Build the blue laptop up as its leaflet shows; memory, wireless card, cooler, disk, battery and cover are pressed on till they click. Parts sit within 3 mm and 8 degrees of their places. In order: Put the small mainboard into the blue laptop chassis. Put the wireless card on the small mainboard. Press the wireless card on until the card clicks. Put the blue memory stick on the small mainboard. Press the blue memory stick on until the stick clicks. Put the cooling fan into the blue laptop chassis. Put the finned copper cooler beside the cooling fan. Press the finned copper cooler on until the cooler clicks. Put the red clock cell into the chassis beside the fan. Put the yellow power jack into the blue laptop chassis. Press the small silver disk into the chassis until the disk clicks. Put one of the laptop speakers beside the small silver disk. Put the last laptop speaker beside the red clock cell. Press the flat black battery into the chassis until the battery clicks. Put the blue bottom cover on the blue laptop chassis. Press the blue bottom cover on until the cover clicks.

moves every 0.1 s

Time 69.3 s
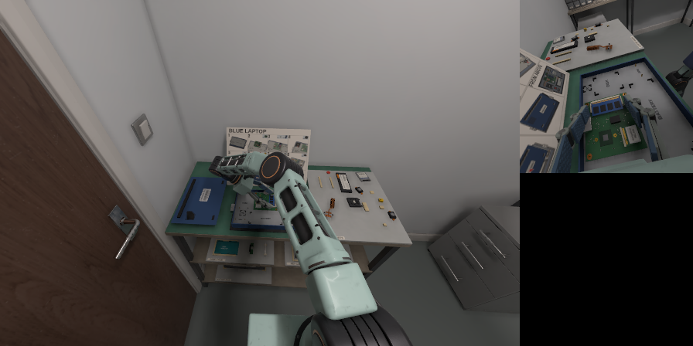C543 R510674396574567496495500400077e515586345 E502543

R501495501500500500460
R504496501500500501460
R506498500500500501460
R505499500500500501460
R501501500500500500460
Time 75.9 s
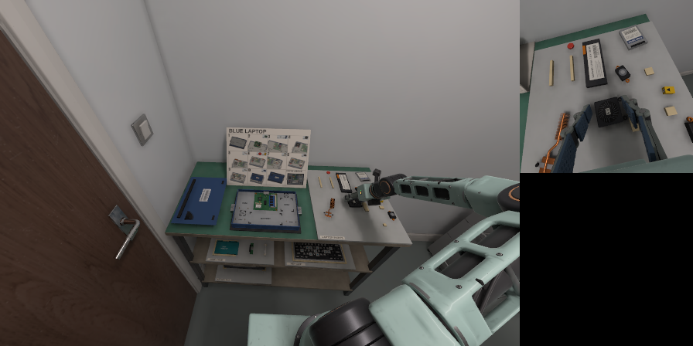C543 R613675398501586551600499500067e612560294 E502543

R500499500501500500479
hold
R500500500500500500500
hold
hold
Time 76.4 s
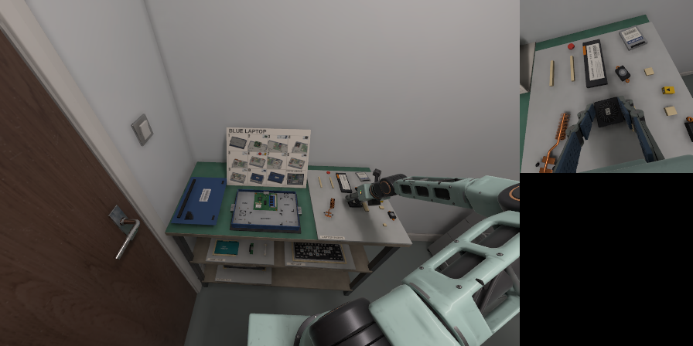C543 R613675398501586551600500500053e612560294 E502543

hold
R500500500500500500492
hold
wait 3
R500493500
R499485500
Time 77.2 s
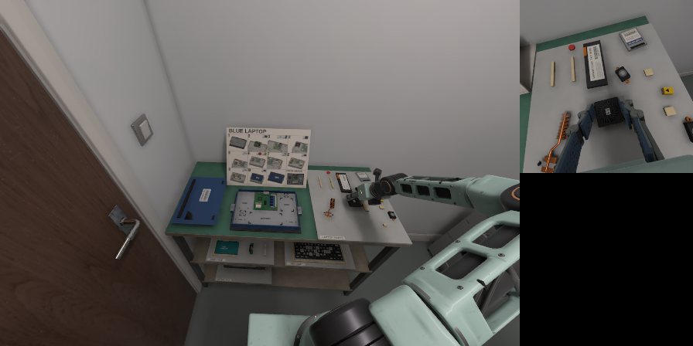C543 R613673398501586551600499500052e612560293 E502543

R492473500500503500500
R482467500500507500500
R470473500499511499500
R463484499499513500500
R461490499499514500500e434458536
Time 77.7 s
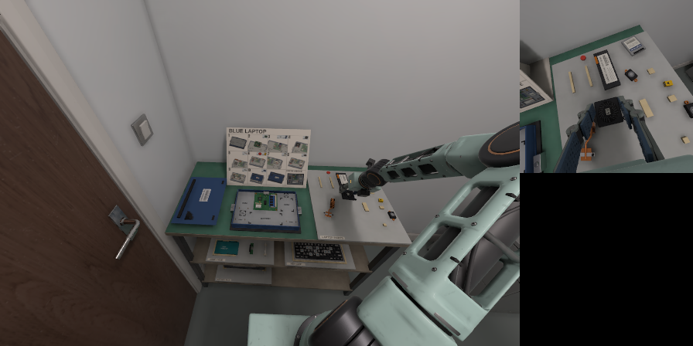C543 R599661397509586550599500483052e595538301 E502543

R463495499499514500500e448474527
R466498499500513500500e470489516
R462500499500515500500e481495512
R454500499500517500500
R449500499500518500500
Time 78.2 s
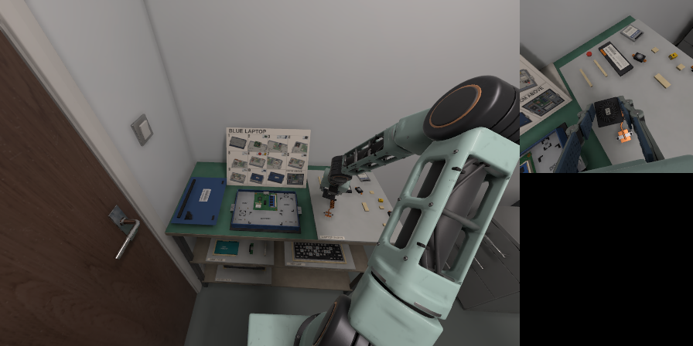C543 R580660397521586546591499459052e576531311 E502543

R449500499500519500500
R447501499500519501500
R448501499500518500500e471509522
R448500499500518500500e471511522
R449500499500518500500e469513522
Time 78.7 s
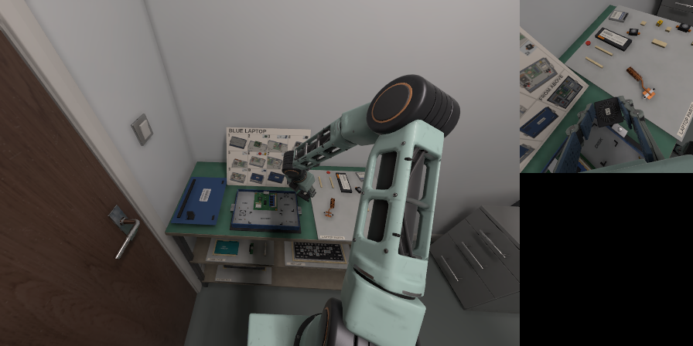C543 R549660396537586535569500428052e560534323 E502543

R447500499500518500500e466515522
R448500499500518500500e465517521
R449500499500518500500e465519519
R448500499500519501500e463521518
R449500499500518500500e463522516
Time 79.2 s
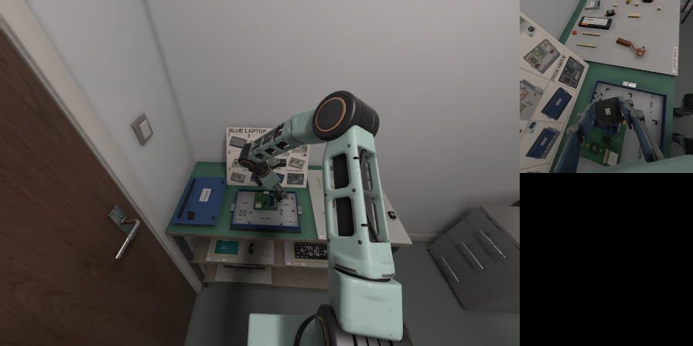C543 R520659395546587519540499408052e540543334 E502543

R448500499501518500500e461525514
R448501499501517500500e461526511
R448501500501517500500e459529509
R449503500501517500500e458533507
R449508499500518501500
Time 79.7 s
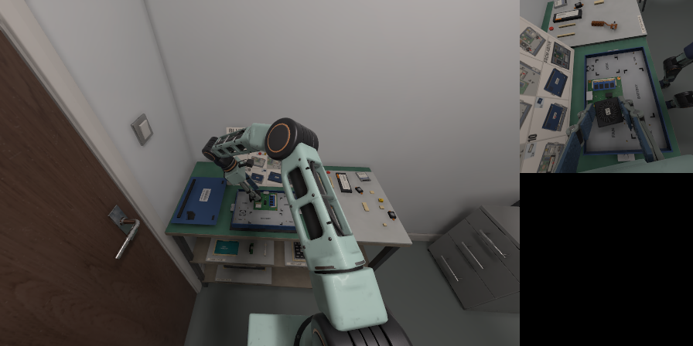C543 R492660394550586503507499400052e518559340 E502543

R460514499501514501500
R475521500501508500500
R489517501501504500500
R497508501
hold
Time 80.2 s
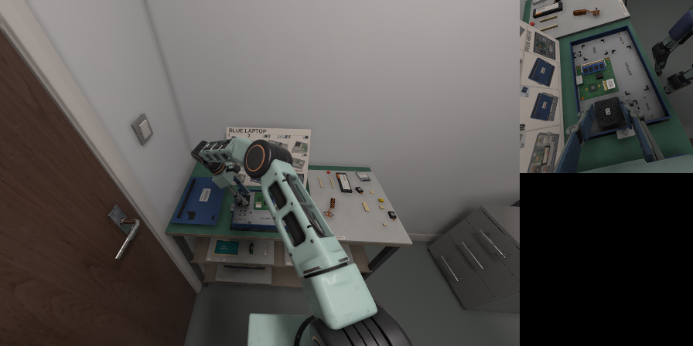C543 R482667394550586497495500400052e505573340 E502543

hold
R500501500
R499506500499500501500
R499511501
R500511501
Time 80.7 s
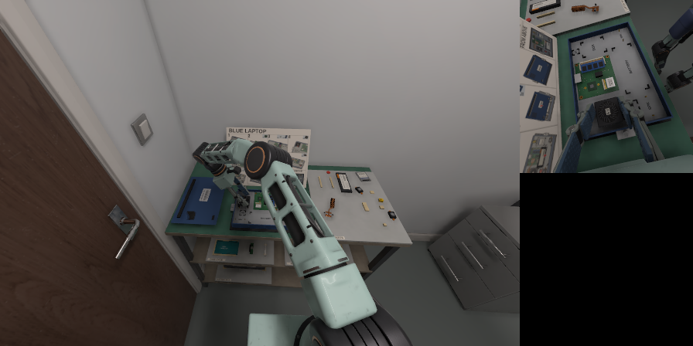C543 R482671394549587496495499400052e505574340 E502543

R500509500
R500506500
R500506500
hold
R500502500
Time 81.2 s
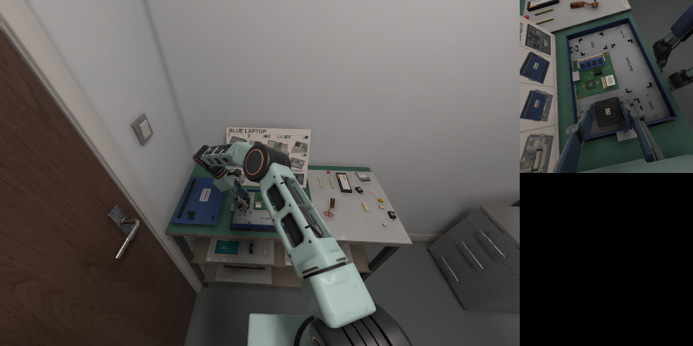C543 R482673394549587497495499400052e505576341 E502543

hold
hold
R500501500499500500511
hold
R500500500
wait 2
